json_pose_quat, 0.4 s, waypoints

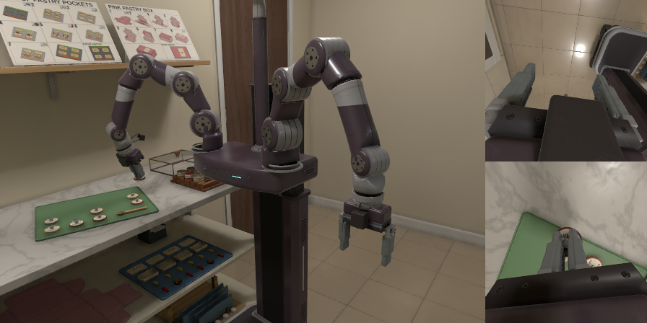R 214 -467 104, -40 -15 -90, -34 94 0, 12. L 173 528 97, 0 0 -100, 0 -100 0, 94. Base. Camera 885 858 542, -67 -69 -27, -71 71 -4
{"right": {"position": [0.214, -0.467, 0.104], "rotation": [0.215, 0.171, -0.961, 0.038], "gripper": 0.012}, "left": {"position": [0.173, 0.528, 0.097], "rotation": [0.001, 1.000, 0.000, -0.001], "gripper": 0.094}, "base": [0.000, 0.000, 0.000]}

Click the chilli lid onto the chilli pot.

{"right": {"position": [0.071, -0.469, 0.104], "rotation": [0.218, -0.066, -0.974, -0.016], "gripper": 0.000}, "left": {"position": [0.173, 0.527, 0.097], "rotation": [0.001, 1.000, 0.000, 0.000]}}
